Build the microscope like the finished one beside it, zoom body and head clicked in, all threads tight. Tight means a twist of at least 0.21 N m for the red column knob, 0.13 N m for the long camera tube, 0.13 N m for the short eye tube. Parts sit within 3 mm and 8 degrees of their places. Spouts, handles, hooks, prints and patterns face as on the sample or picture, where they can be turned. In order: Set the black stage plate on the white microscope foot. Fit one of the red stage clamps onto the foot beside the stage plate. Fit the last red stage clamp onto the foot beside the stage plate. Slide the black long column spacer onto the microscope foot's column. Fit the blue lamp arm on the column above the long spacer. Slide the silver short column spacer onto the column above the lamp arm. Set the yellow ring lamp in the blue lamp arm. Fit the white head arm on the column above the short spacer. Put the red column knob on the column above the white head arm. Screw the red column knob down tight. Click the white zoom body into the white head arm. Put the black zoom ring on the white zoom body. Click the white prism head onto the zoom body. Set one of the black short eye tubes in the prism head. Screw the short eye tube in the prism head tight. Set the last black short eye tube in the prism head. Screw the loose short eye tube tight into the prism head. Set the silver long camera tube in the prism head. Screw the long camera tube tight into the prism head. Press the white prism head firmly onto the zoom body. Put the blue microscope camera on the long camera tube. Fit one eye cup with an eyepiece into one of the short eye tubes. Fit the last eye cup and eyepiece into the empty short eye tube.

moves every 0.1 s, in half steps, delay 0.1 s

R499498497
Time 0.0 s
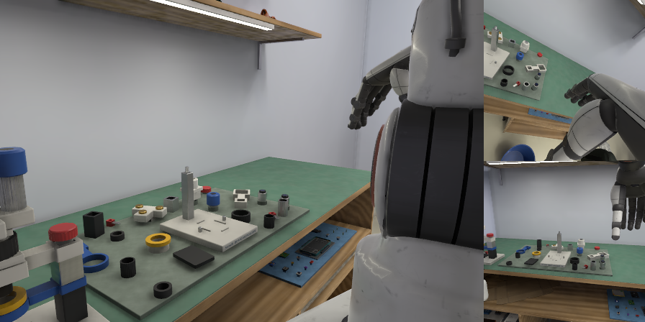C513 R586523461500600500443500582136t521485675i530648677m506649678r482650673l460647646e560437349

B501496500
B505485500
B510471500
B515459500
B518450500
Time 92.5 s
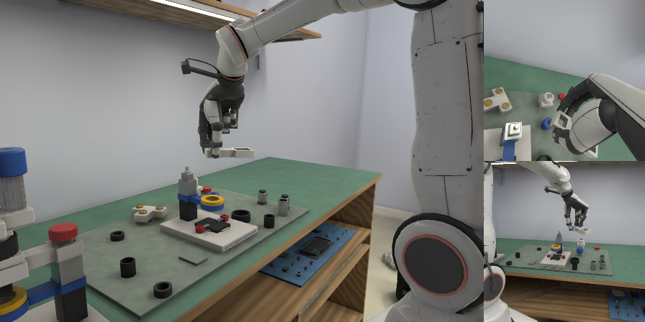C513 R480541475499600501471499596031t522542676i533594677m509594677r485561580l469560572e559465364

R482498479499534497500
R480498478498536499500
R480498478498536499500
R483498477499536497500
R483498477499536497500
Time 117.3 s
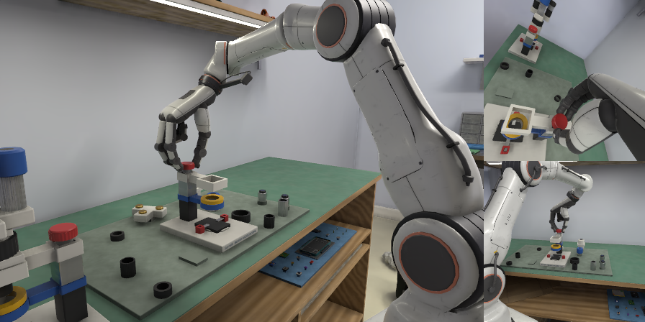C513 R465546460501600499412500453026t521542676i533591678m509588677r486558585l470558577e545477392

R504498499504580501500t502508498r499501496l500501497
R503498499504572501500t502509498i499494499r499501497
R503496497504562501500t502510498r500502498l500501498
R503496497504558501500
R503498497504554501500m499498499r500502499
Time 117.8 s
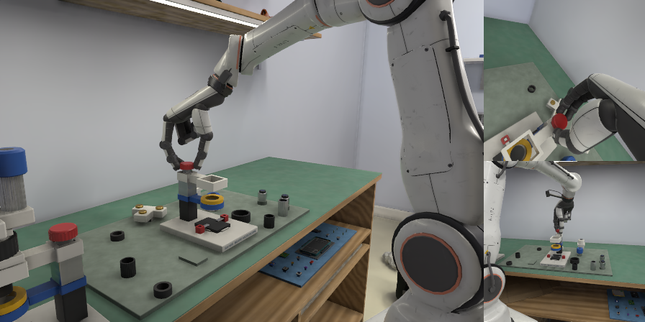C513 R466546460501600499403501523027t521542676i534591678m509589677r486560580l469559573e555467373

R503498499503552499500
R503498499503550499500
R503498499503548499500
R503498499503546499500
R503498499503548499500
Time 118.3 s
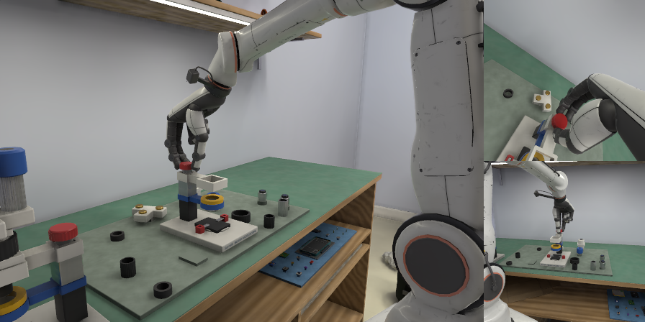C513 R466546460500600499426501567026t521542676i534591678m508588676r486561579l469560572e559465364

R503498497503548499500
R501498498503548497500
R501498498501550496500t502508498
R503498499501554498500
R503500499501566498500
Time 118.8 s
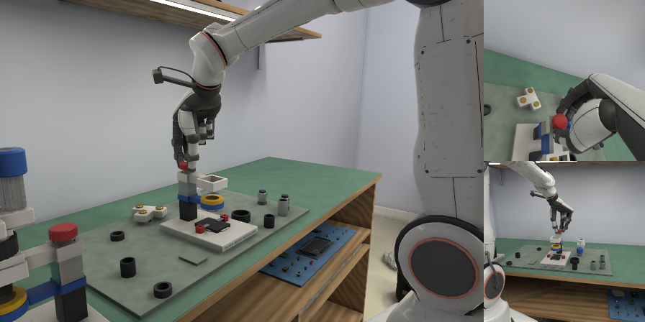C513 R466546460499600500464500593026t521542676i534591678m508588676r486561579l469560572e558465362

R503498499501576496500
R501498498501582496500
R501498498499586496500
R501498498499588497500
R501500498499588497500
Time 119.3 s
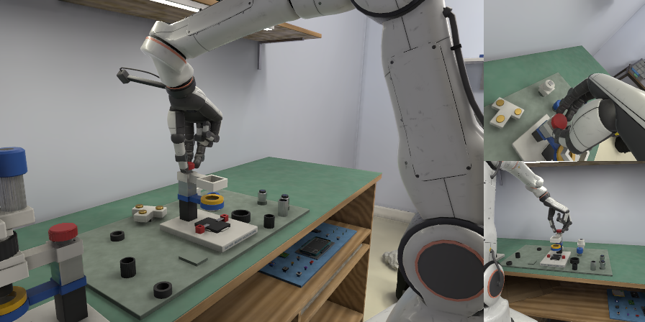C513 R466546459499600501535500594027t521541676i534591678m508588676r486561579l469560572e545468368

R501500498499586497500
R501500498499560497500t501504499i499497499m500499500
R502500501497528497500t500499500i500501500m500501500
hold
Rt501498500i500502500m500502500
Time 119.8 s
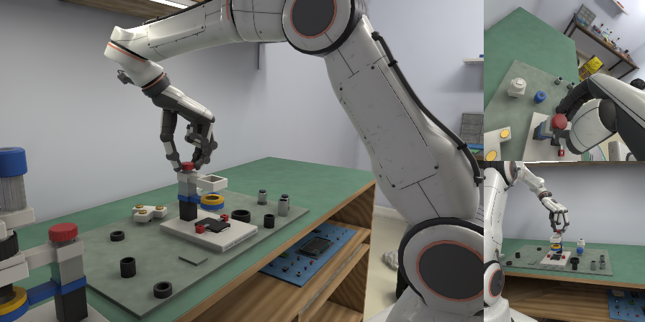C513 R466546459499600501583500556028t520540676i534591678m508588676r486561579l469560572e528478379

R504498499500478500500t501498500i500502500m500503500
R504498501500444500500t501497500i500504500m500504500
R504496499500424500500t500496500
R504496499499414502500t500498500i500503500m500502500r500499501l500499501
R504496499499412502500i500502500m500503501r500498506l501498505
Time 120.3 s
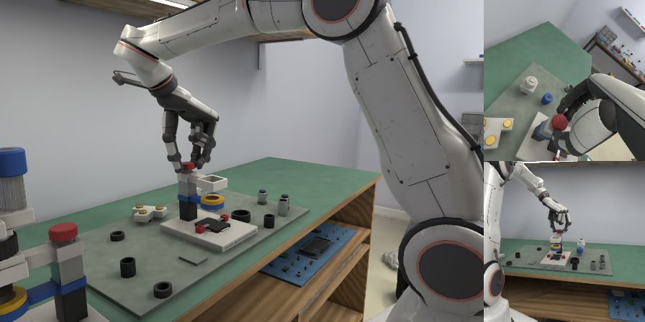C513 R466546459501600500559499581036t521536676i534595678m508592676r486561579l469560572e537472373

R504496501501410503500t500501500r500498505l500498504
R502496501501408504500m501503501r500498509l501498508
R503496499501422504500r500499506l500499505
R503496499502434505500r500500505l500500504
R502496501501442504500m500501501r500500503l500500502
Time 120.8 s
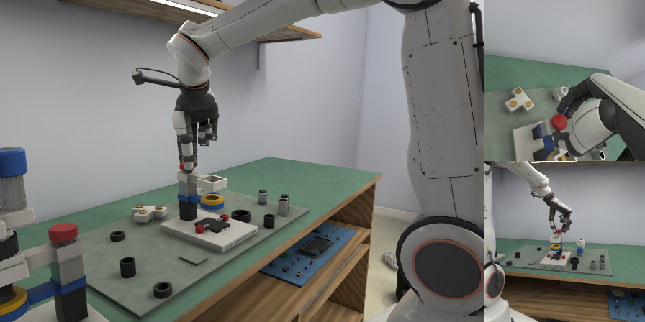C513 R466546460502600499480501598039t521536676i534597678m509596677r486558589l469556580e555465363

R502496501501446504500r500500503l501500502
R502498501501448504500l501500502
R502498501501452503500r500499502l501500502
R501496503499452502500l501499501
R502498501499452502500l500499501
